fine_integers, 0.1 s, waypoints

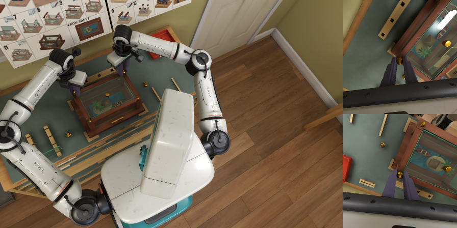R 534 -96 172, 0 -1 -100, -33 94 0, 19. L 517 133 172, 0 0 -100, -65 -76 0, 19. Base. Camera -20 146 1237, 24 -30 -92, -45 -87 17
53370,-9635,17177,5319,-30926,74,1856,51698,13254,17188,29503,-10791,-32,1852,0,0,0

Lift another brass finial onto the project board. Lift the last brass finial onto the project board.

53369,-9636,17578,5277,-30937,71,0,51706,13282,17588,29437,-10956,-31,49,-1,-1,6
